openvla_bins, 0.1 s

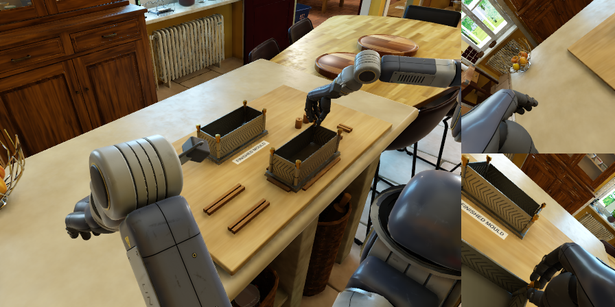R 272 -109 1080, 0 79 62, -72 -43 55, 7, tips 16 35 125, 21 59 125, 4 55 125, -13 51 121, -28 53 109. L -160 136 505, 1 80 59, 75 39 -54, 96, tips 15 12 123, 21 -106 124, 4 -106 125, -13 -107 122, -28 -104 102. Base. Camera 677, -1 -80 -60

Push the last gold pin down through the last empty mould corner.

128 128 128 128 128 128 0 127 125 129 128 130 129 128 128 128 128 128 128 128 128 128 128 128 128 128 128 128 255 128 128 128 128 128 128 128 128 128 128 128 128 128 128 128 128 128 128
